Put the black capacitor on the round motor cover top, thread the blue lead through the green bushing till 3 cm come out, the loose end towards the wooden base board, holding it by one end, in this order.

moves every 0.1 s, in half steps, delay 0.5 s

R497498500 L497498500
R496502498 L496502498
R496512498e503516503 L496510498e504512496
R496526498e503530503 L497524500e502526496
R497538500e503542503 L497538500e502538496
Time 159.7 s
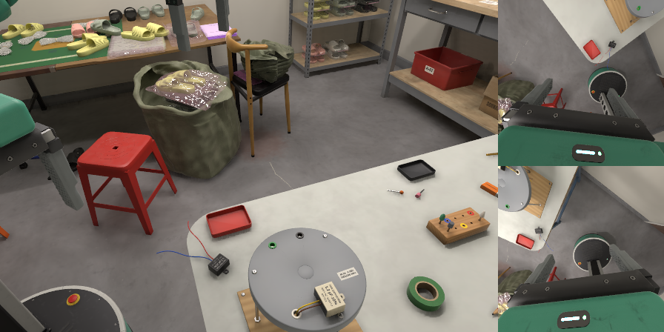C538 R441559300500600500447500415110e372518239 L478547405499600500448499414110e416493475

R497546500e503548503 L497546500e503544497
R497552500e503552503 L496552498e504546499
R497546500e501546501 L494546500e503542497
R496542498e501546501 L496542501e503540497
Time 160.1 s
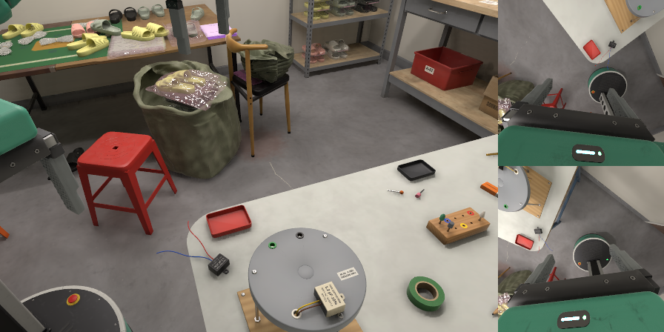C538 R441561300500600500447500415110e372519239 L478549405499600500448499414110e417495475

R496536498e503542503 L497536500e503538495
R497540500e503544503 L496538498e503538495
R497542500e503544503 L496540498e504540496
R497540500e503542503 L497538500e503538497
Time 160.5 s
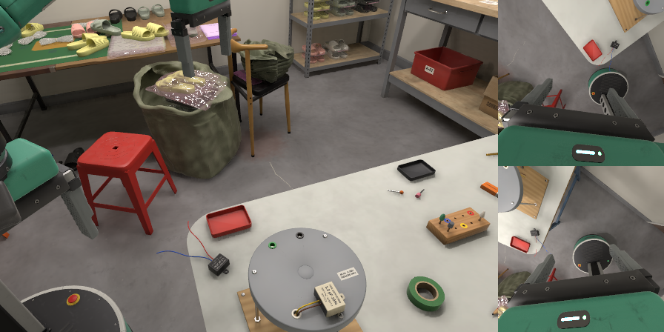C538 R441572300500600500447500415110e372529239 L478560405499600500448499414110e417504475

R497534500e503540503 L497534500e502536496
R497536500e503542503 L497536500e502538496
R496538498e503544503 L496538498e503540497
R496534498e503540503 L497532500e502536496
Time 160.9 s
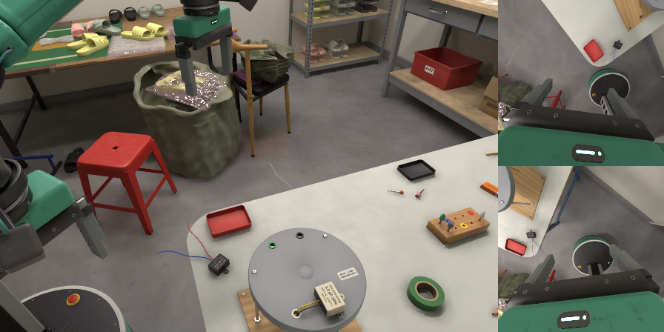C538 R441581300500600500447500415110e372538239 L478569405499600500448499414110e417513475

R497520500e501528504 L497520500e500526494
R497506500
hold
hold
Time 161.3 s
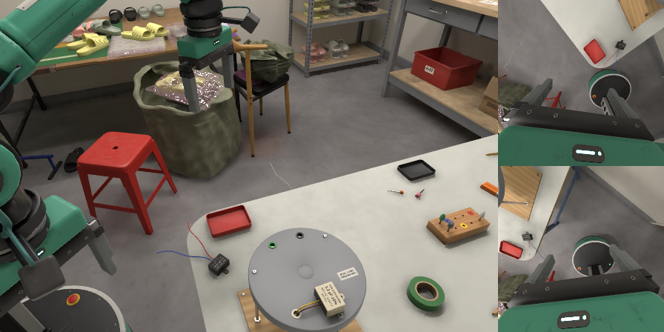C538 R441590300500600500447500415110e372547239 L478578405499600500448499414110e417522475

hold
hold
L494514484498502494460
L489532464494504490460
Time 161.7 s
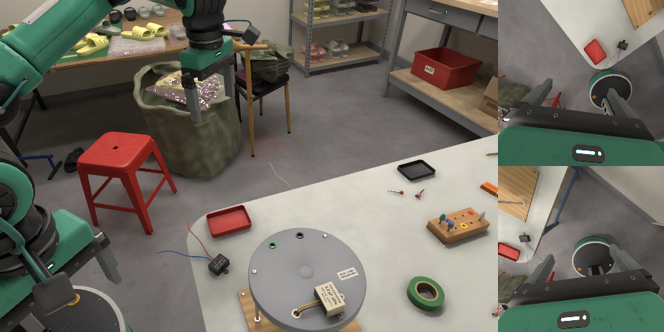C538 R441594300500600500447500415110e372553239 L478581405499600500448499414110e416528475

L486548448491504487460
L485558435490504482479
L484564428487506479500
L484566425486508478500
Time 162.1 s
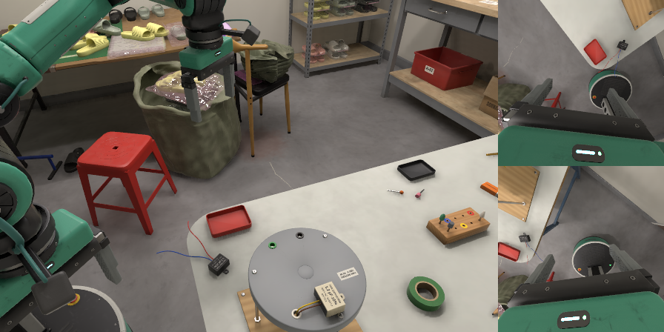C538 R441594300500600500447500415110e372553239 L478582405500600500448499415110e416528475

L483568424484508479500
L482566425486506481500
L483568424484506479500
L484568425484506479500
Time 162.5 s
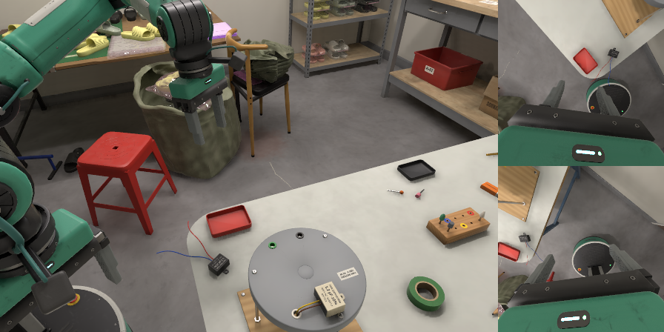C538 R441594300500600500447500415110e372553239 L476593393511599493445500416064e418530474

L485568433486508481500e544506453
L491566441485508484500
L496560453487506485500
L498552464488504487500
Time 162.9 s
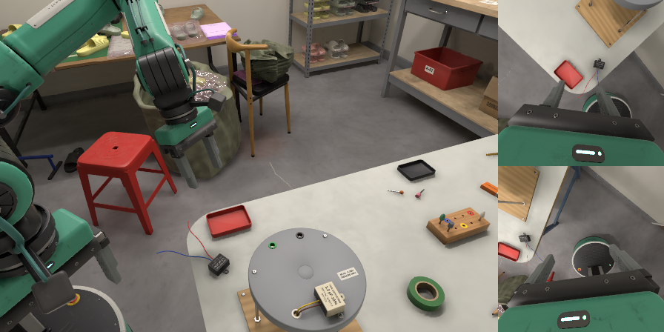C538 R441594300500600500447500415110e372553239 L473609377525595482442500419064e423530469

L500542476492502491500
L504532486496502496500
L503516495
L499504499499500499500
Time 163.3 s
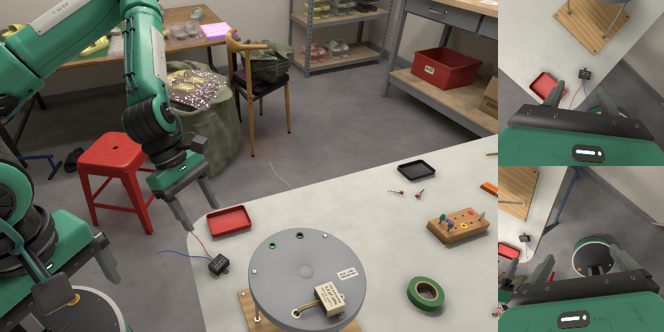C538 R441594300500600500447500415110e372553239 L471624363536589472438500422064e432530460

hold
hold
hold
hold
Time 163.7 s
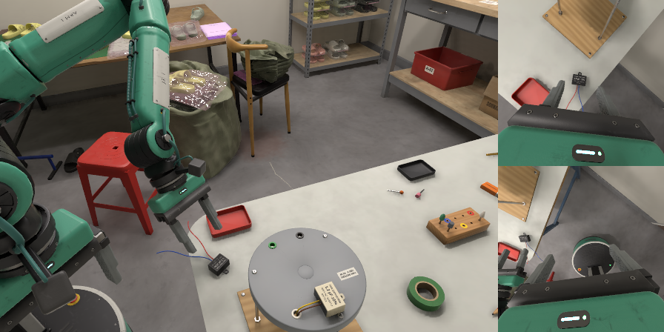C538 R441594300500600500447500415110e372553239 L472632358540585467436500423064e438535454

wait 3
L502514496500500500496
L506530492
L512542489
L513546488e526514463
L510542491e524504457
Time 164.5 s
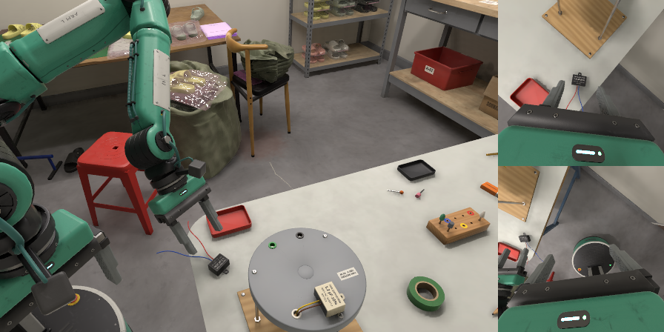C538 R441594300500600500447500415110e372553239 L472633358541585467436500423064e438536455

L509534492499500499495e519504467
L505526493e516506473
L502520496e513504475
L500508497e508500482
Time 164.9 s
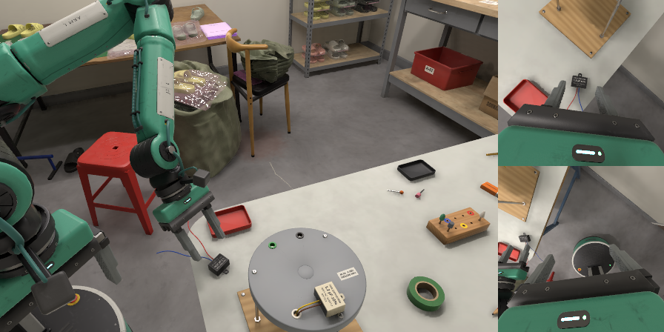C538 R441594300500600500447500415110e372553239 L474639357541585467437500423060e441539451

L499502499e505500490
Le503500495
L497498500500500500495
hold
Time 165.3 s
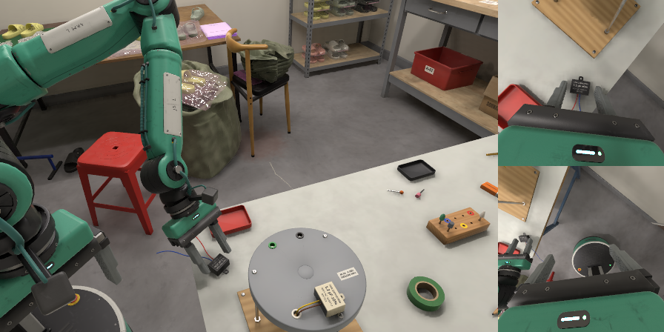C538 R441594300500600500447500415110e372553239 L476647355541585466437500423055e445540444

L497496500500500500495
hold
L499498499500500500495
hold
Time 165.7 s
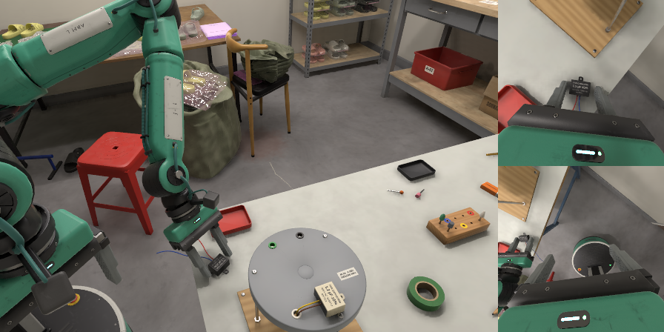C538 R441594300500600500447500415110e372553239 L477649355541585466437500423055e446540442

L497498500500500500495
hold
hold
hold
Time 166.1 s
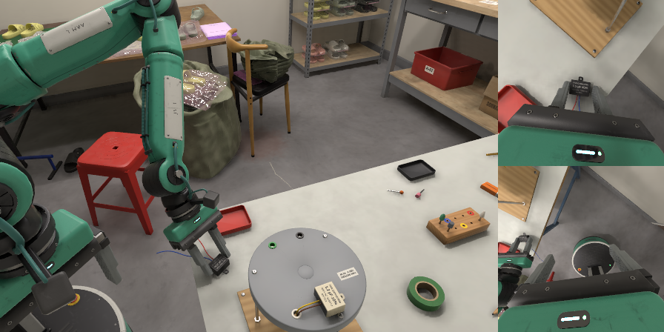C538 R441594300500600500447500415110e372553239 L477648355541585466437500423044e446540442

L497472500500500500495
L499444501
L499418499501502499500
L497404500
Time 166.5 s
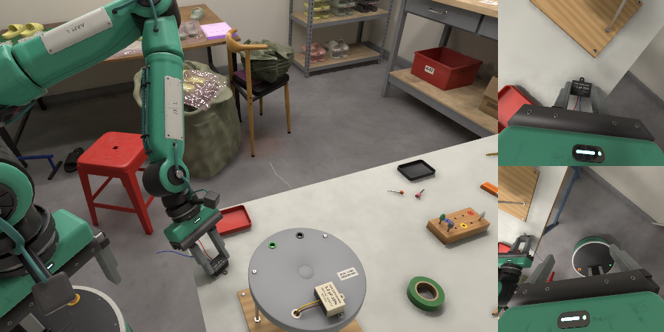C538 R441594300500600500447500415110e372553239 L477649355541585466437500423037e446540442

L499392499500504500500e456420505
L502392496500508500500e453422504
L513392488501510499500e456426493
L528398480501508499500e467442487
